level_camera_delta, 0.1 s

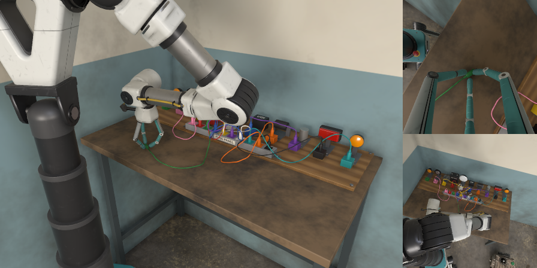R -221 589 1067, -13 95 29, 58 -17 80, 18, tips 0 -16 199, 13 7 199, -13 8 199. Base. Camera 608, -1 46 89, 100 1 0

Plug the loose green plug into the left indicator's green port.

R499506502500500500501t500500500i500500500m500500500 B500500500
